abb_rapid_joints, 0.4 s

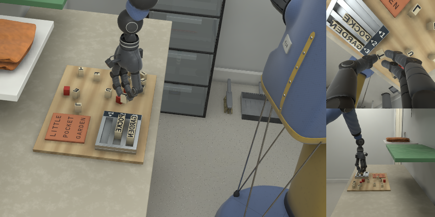R joints 125 23 -124 115 -60 22 -116, 678 -62 100, -1 0 -100, 41 -91 0, 12, tips 0 -18 175, 15 19 178, -15 13 176. Torso joints 544. Base. Camera 955 1357 1148, -22 -76 -61, -97 21 9
MoveAbsJ [125.2,22.5,-123.6,114.6,-60.3,22.2,-116.3], vmax, fine, tool0;
g_MoveTo 12.0;
Set_thumb [0.0,-18.3,175.5];
Set_index [15.2,19.5,178.0];
Set_middle [-15.2,12.9,176.3];
Set_torso [544.0];
Set_base [0.0,0.0,0.0];

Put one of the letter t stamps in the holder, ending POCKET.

MoveAbsJ [120.6,20.2,-118.6,108.7,-64.1,24.8,-75.5], vmax, fine, tool0;
g_MoveTo 0.1;
Set_thumb [0.0,-13.4,173.7];
Set_index [15.2,12.2,175.9];
Set_middle [-15.2,13.5,175.8];
